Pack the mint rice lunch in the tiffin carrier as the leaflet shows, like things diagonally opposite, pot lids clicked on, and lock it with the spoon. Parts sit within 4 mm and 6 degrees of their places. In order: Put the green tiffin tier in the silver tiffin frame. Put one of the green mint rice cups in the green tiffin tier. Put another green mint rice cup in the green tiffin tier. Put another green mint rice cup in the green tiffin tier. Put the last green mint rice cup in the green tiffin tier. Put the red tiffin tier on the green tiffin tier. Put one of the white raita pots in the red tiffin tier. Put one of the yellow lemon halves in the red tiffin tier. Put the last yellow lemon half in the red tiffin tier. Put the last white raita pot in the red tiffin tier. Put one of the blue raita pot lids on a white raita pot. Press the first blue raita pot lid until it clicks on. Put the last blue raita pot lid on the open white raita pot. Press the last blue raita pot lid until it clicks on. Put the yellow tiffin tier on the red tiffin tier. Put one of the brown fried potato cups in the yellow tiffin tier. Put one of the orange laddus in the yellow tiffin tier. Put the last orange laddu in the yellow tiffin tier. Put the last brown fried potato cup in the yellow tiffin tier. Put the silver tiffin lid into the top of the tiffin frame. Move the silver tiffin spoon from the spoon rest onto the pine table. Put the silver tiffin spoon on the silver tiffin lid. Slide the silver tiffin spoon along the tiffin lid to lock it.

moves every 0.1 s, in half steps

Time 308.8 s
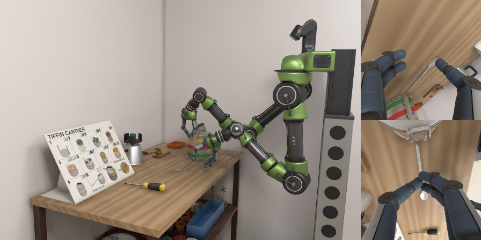C510 R514595688507600502589495455000t500495645i512505647m488506646e593593682 L526616627454587519411455489050t500534645i512466647m488467646e628622578

R517500532510500497500t500502499i500497499m500499500
R511502523508500497500t500504498i500496498m500497499
R508500513t500502499i500498499m500498499
Rt500502499i500498499
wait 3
Lt500502500i500499500m500498501
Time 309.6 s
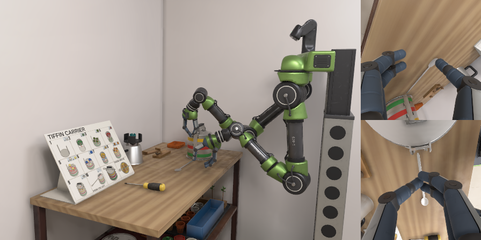C510 R516595691508599506589495455000t500495645i512504646m488505646e594593683 L526616627454587519411455489050t500534645i512466647m488467646e628622578

Lt500511503i500490502m500489503
Lt500522503i500475502m500475503
Lt500534501i500470501m500470501
Lt500527498i500473498m500473498
Lt500520497i500481497m500481497
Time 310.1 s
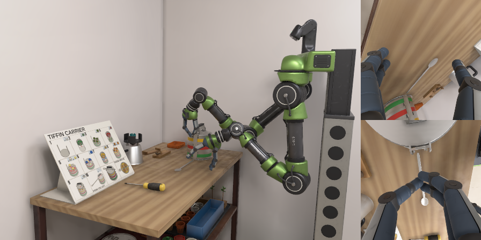C510 R516595691508599506589495455000t500495645i512504646m488505646e594593683 L526616627454587519411455489118t500569647i512434648m488434649e628622578

hold
hold
Lt500501499
R504488501
R509464505501502504500
R522438515501504508500
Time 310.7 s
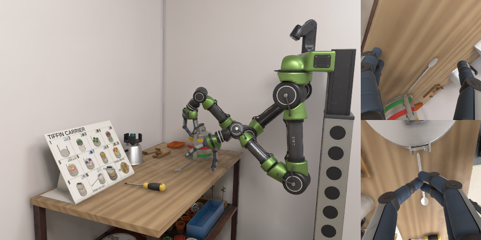C510 R516594691508600506589495455000t500495645i512504646m488505646e593593683 L526616627454587519411455489126t500575645i512427647m488427647e628622578

R543418534502510516500
R563412555504516524500
R580422575504522528500
R590442592504524528500
R592464604504526526500
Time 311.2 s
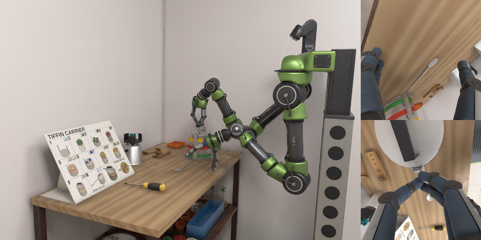C510 R528578702493599508583510446000t500495645i512504646m488505646e596595687 L526616627454587519411455489126t500575645i512427647m488427647e628622578

R589484612504528524500
R584502617501528522500
R578518618499528518500
R568530615496526515500
R552538605496524513500
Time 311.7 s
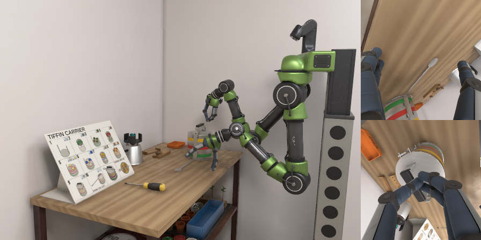C510 R544578725480597511569522431000t500495645i512504646m488505646e607604698 L526616627454587519411455489126t500575645i512427647m488427647e628622578

R535536588495520509500
R521528562497514507500
R511516533
hold
hold
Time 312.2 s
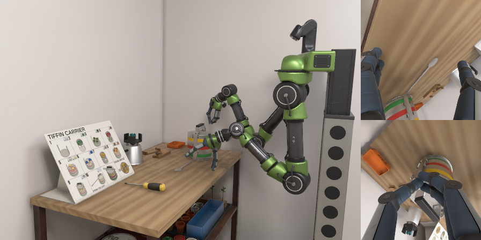C510 R549584738476597510561523424000t500495645i512504646m488505646e614608703 L526616627454587519411455489126t500575645i512427647m488427647e628622578

hold
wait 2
R502496500 L502496500
R502490500e498490500 L502490500e498492500
R502478500e500478500 L502478500e498480500
R502466500e500464500 L502466500e500464500
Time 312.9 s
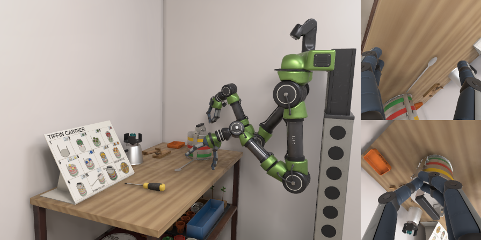C510 R549582738476597511561523424000t500495645i512504646m488505646e614607703 L526614627454587519411455489126t500575645i512427647m488427647e628621578

R502452500e500452500 L502452500e498454500
R502440500e494444503 L502440500e496448503
R502432500e490438503 L502432498e491446505
R502434500e492440503 L502436498e493446505
R502440500e496442503 L502440498e496446503
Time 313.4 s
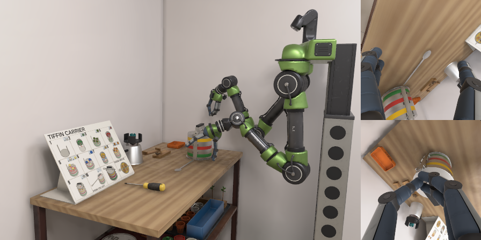C510 R549570738476597511561523424000t500495645i512504646m488505646e613596704 L526602627454587519411455489126t500575645i512427647m488427647e627611579

R502444500e498444500 L502444500e498446502
R504444499e498444500 L502442500e498446502
R504446499e500446500 L502444500e498446500
R502444500e498444500 L502444500e498446502
R502446498e500446500 L502446500e500446500
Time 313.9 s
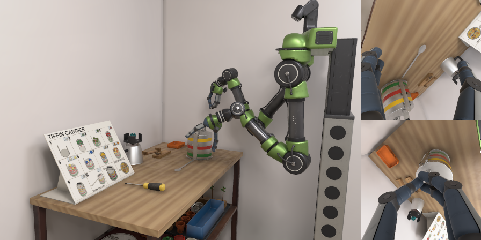C510 R549559738476597511561523424000t500495645i512504646m488505646e613585704 L526591627454587519411455489126t500575645i512427647m488427647e627600579

R502444498e498444500 L502446500e498446500
R502446498e500446500 L502448500e500446500
R502446500e500446500 L502446500e498446500
R502446500e500446500 L502446500e498446500
R502446500e500446500 L502444500e498446500
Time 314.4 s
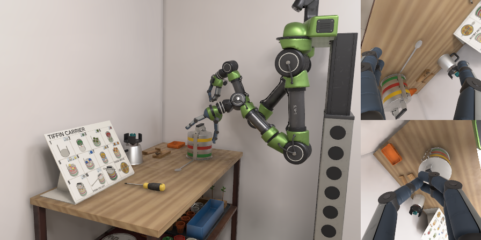C510 R549548738476597511561523424000t500495645i512504646m488505646e613574704 L526580627454587519411455489126t500575645i512427647m488427647e627589579

R502446500e502446500 L502446500e500446500
R502444500e500444500 L502444500e498444500
R504444499e500444500 L502444498e500444500
R504444499e500444500 L502444498e500444500
R504448499e502446500 L502448498e502444500
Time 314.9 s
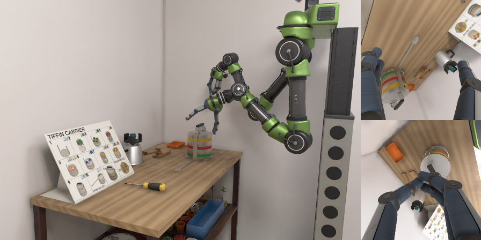C510 R549537738476597511561523424000t500495645i512504646m488505646e613563704 L526569627454587519411455489126t500575645i512427647m488427647e627578579

R502454500e508450497 L502456500e506444497
R502466498e508460497 L502466500e506454497
R502480498 Le504472497
hold
R502496500
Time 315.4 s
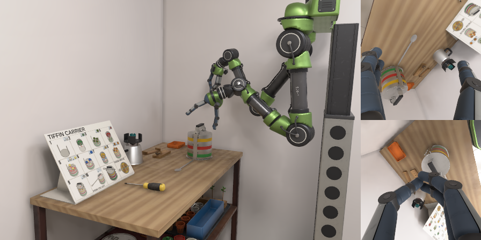C510 R549532738476597511561523424000t500495645i512504646m488505646e615556703 L526564627454587519411455489126t500575645i512427647m488427647e628570578

hold
hold
hold
L496516511497504496500t500497500i500502500m500502500
L488536526495508493500t500489500i500511500m500510500
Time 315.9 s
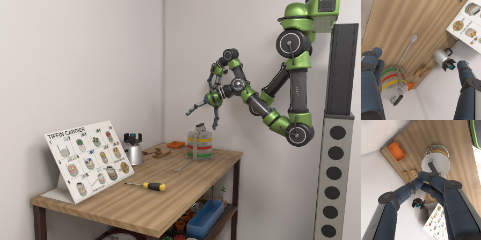C510 R549531738476597511561523424000t500495645i512504646m488505646e614556703 L526565627455587519411456490126t500573646i512428647m488428647e628570578

L476564544492514489500t500488500i500512500m500511500
L468584557490518485500t500488500i500511499m500510499
L465598564487522484500t500489500i500510499m500510499
L464602568487522482500t500488500i500511500m500510500
L464604568485524482500t500489500i500512500m500511500
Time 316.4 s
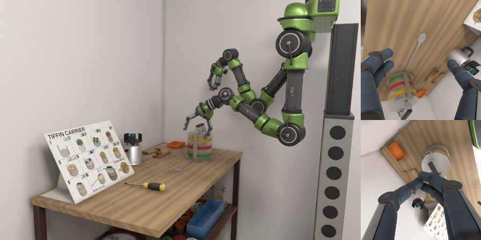C510 R549531738476597511561523424000t500495645i512504646m488505646e614556703 L519583640467593516406466506090t500554646i512447647m488446647e620571583

L464606568485524482500t500489499i500513498m500512500
L462606570485524482500t500489494i500512493m500511496
L464606570485524482500t500488489i500513487m500512491
L464606570485524482500t500487485i500512486m500513484
L466606570487524484500t500488489i500511491m500511488
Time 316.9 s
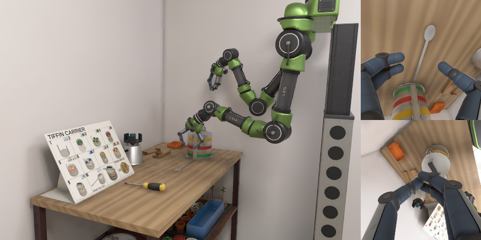C510 R549531738476597511561523424000t500495645i512504646m488505646e614556703 L512605654482598510405480525050t500535633i512468633m488466635e608570592

L468602568487524484500t500489494i500511496m500510493
L471596565488524486500t500490498i500510499m500510498
L478580554490520487500t500494499i500506499m500506499
L484562539493516491500t500495500i500504500m500506500
L491536524t500499499i500501499m500501499
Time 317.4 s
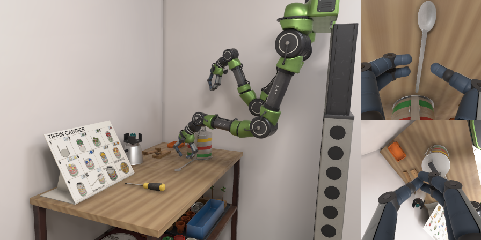C510 R549531738476597511561523424000t500495645i512504646m488505646e614556703 L506623666493600504409492540028t500523629i512479631m488477631e596567602

L498516510498506498500t500497499i500503499m500503499
L500502502t500499500i500501500m500501500
Lt500497499i500502499m500502499
Lt500499501i500500501m500502501
Lt500499500i500501500m500501500
Lt500501501i500499501m500500501
L502500500m500501500
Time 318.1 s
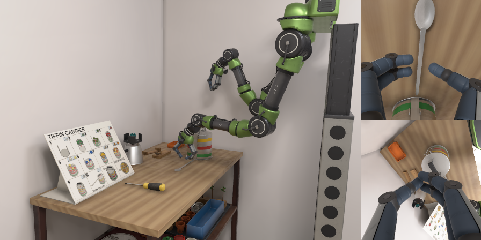C510 R549531738476597511561523424000t500495645i512504646m488505646e614556703 L506624666493600503409492541024t500521629i512480630m488480631e594566604

L500510500497500494500
L498522500496500488500
L494530501494498485500
L494532501494498485500
L496530501494500489500
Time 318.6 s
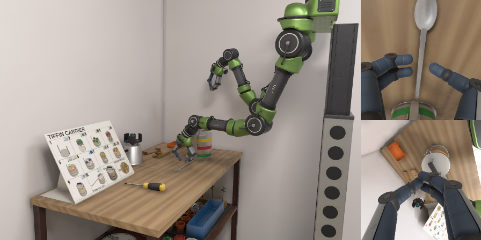C510 R549531738476597511561523424000t500495645i512504646m488505646e614556703 L506629667500600500409500541025t500522630i512480631m488480631e590564607

L500526500
L502524498
L502522498
L502522498
L502520500
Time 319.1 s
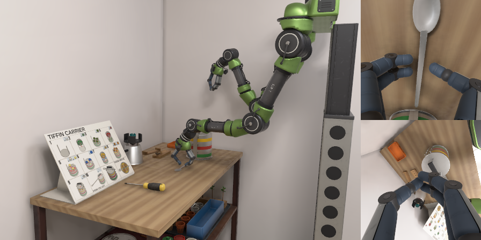C510 R549531738476597511561523424000t500495645i512504646m488505646e614556703 L505634667503600498409503541025t500522630i512480631m488480631e588563608

L502514500
hold
L502502500
Lt500496500i500504500m500504500
Lt500495500i500505500m500505500
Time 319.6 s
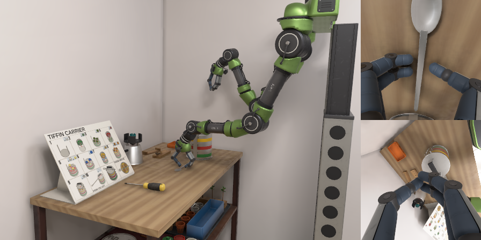C510 R549531738476597511561523424000t500495645i512504646m488505646e614556703 L505636667503600498409503541023t500521630i512480631m488481631e587563608

Lt500495500i500505500m500505500
Lt500495500i500505500m500505500
Lt500495500i500505500m500505500
Lt500495500i500505500m500505500
Lt500495500i500505500m500505500
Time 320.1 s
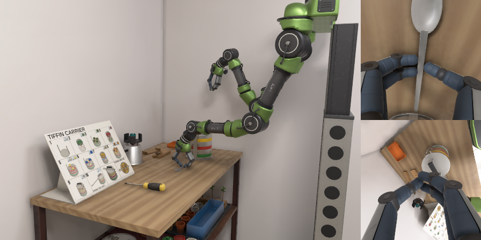C510 R549531738476597511561523424000t500495645i512504646m488505646e614556703 L505636667503600498409503541008t500513629i512488631m488489631e587563608

Lt500495500i500505500m500505500
Lt500500501i500505500m500500499
Lt500499499i500501499m500502499
Lt500497497i500502497m500502498
Li500502498
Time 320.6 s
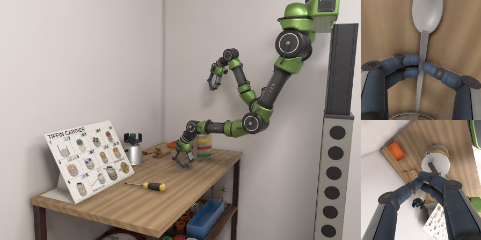C510 R549531738476597511561523424000t500495645i512504646m488505646e614556703 L506636667503600498409503541003t500510629i512491631m488491630e587563608

Lt500496498m500503499
Li500503499
hold
Lt500498499
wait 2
L500494498
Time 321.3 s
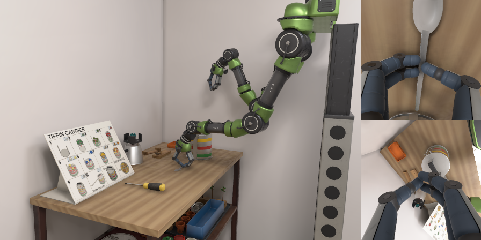C510 R549531738476597511561523424000t500495645i512504646m488505646e614556703 L505636667503600498409503541001t500509628i512491630m488491630e587563608

L500486498
L500478498
L502474500
L502468500
L502460498
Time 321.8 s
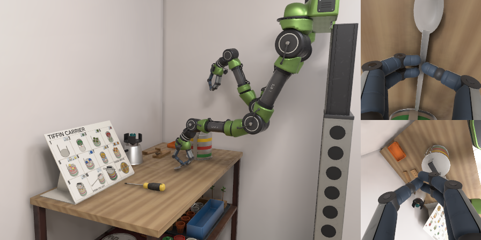C510 R549531738476597511561523424000t500495645i512504646m488505646e614556703 L505633667503600498409503541001t500510629i512491630m488491630e588563608

L499444490502500502500
L499428482503500506500
L502404475503500510500
L507384477504498512500
L514372488504496512500
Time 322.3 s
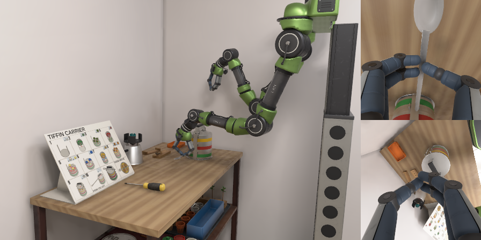C510 R549531738476597511561523424000t500495645i512504646m488505646e614556703 L505617664498600501409498541001t500510629i512491630m488492630e592565604

L520376501503496510500
L520396511503496508500
L516422514503496506500
L512452510
hold
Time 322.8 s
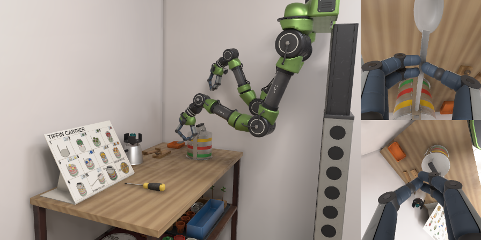C510 R549531738476597511561523424000t500495645i512504646m488505646e614556703 L508597665493600503408492538001t500510629i512491630m488492630e594566604

hold
hold
hold
L503498506
L506496511
L506496515
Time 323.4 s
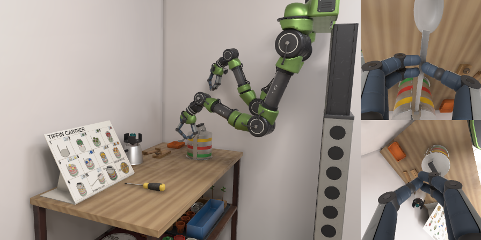C510 R549531738476597511561523424000t500495645i512504646m488505646e614556703 L509596666493600503408492538001t500510629i512491630m488492630e593566605

L509496517
L509498517
L509498517
hold
hold
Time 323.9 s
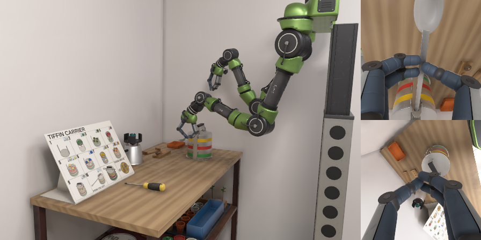C510 R549531738476597511561523424000t500495645i512504646m488505646e614556703 L510596670493600503408492538001t500510629i512491630m488492630e593565606

hold
hold
L508498511
L513498522502500500500
L519498536
L520500541t500497498i500501499
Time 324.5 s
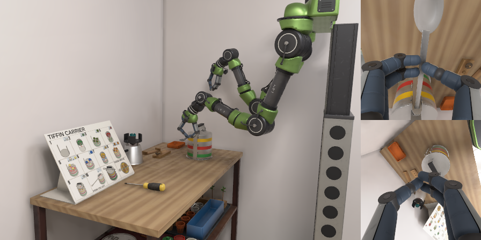C510 R549531738476597511561523424000t500495645i512504646m488505646e614556703 L511596673493600503408492538001t500510629i512491630m488492630e593565607

L524498551
L525498559
L528498563
L525498561502500500500
L523500549506500497500
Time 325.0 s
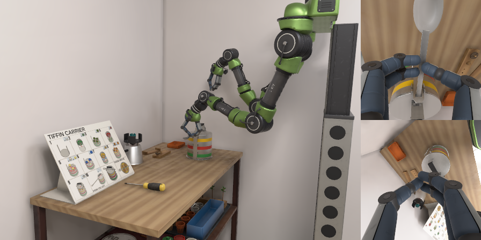C510 R549531738476597511561523424000t500495645i512504646m488505646e614556703 L516596684493600504408492538001t500510629i512491630m488491631e592563613

L518500540508500497500
L515502530510500497500
L514502526512500496500
L512502525512500496500
L512502525512500496500
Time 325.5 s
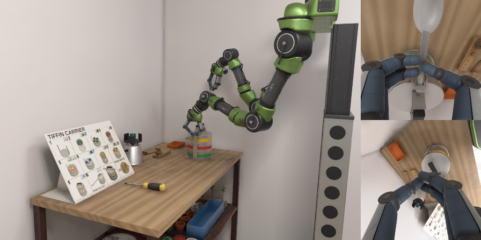C510 R549531738476597511561523424000t500495645i512504646m488505646e614556703 L519597692496599510408492537001t500510629i512491630m488491631e592563615

L512502525510500497500
L511502523510500497500
L508500515
hold
hold
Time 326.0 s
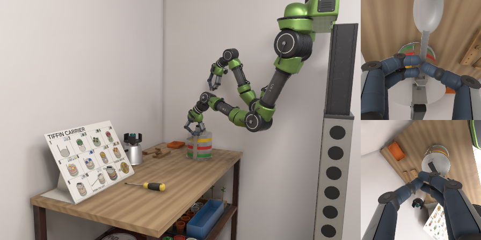C510 R549531738476597511561523424000t500495645i512504646m488505646e614556703 L521598696498599515407492537001t500509629i512491630m488491631e592563615

hold
hold
Lt500498499i500501500m500501499
Lt500500501i500501500m500501500
Lt500502500i500498500m500498500
Lt500503500i500497500m500497500
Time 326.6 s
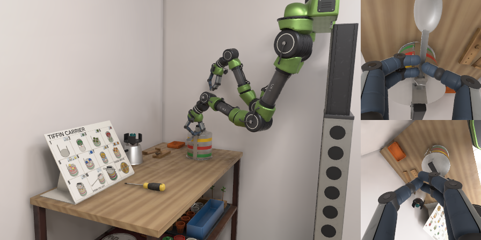C510 R549531738476597511561523424000t500495645i512504646m488505646e614556703 L521597696498599515407492537003t500510629i512491630m488491631e592563615

Lt500507500i500493500m500492500
Lt500513500i500487500m500487500
hold
Lt500507500
hold
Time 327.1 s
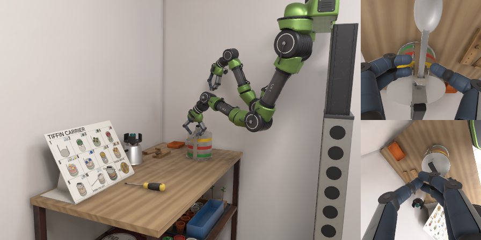C510 R549531738476597511561523424000t500495645i512504646m488505646e614556703 L521598696498599515407492537029t500523629i512478630m488478631e592563615

hold
L501490496
L501474492
L498458488
L496446486
L496444486
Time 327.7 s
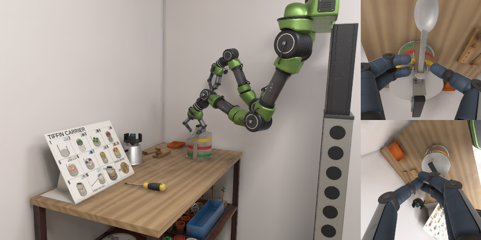C510 R549531738476597511561523424000t500495645i512504646m488505646e614556703 L521592695498599516408492537029t500523629i512477630m488477631e592562616

L496448486
L499460490
hold
hold
L502496498
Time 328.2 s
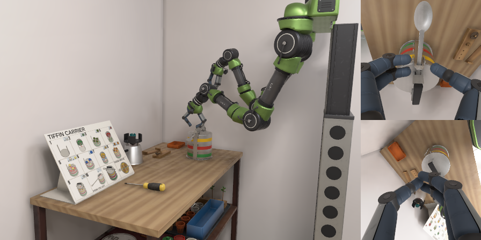C510 R549531738476597511561523424000t500495645i512504646m488505646e614556703 L520585693498599515407492537029t500523629i512477630m488477631e591562616

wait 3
Lt500501501i500500501
Lt500507507i500494506m500494506
Lt500523516i500478515m500478515
Lt500540516i500461516m500461516
Lt500540509i500457509m500457509
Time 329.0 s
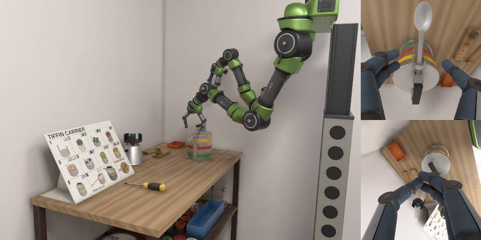C510 R549531738476597511561523424000t500495645i512504646m488505646e614556703 L520585693498599515407492537089t500554646i512448647m488448647e590562616

Lt500526502
Lt500515498m500486498
Li500496499m500496499
hold
Lt500496500i500504500m500504500
Lt500487500i500512500m500512500
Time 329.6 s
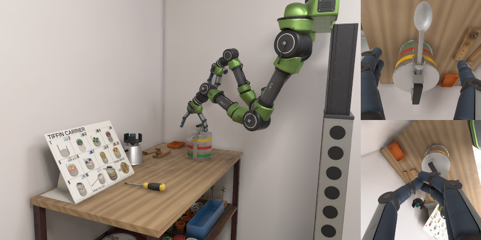C510 R549531738476597511561523424000t500495645i512504646m488505646e614556703 L520585693498599515407492537126t500574645i512428647m488427647e590562616

Li500512500m500512500
Lt500489500i500511500m500511500
Lt500489500i500511500m500511500
Lt500488500i500511500m500511500
Lt500489500i500511500m500511500
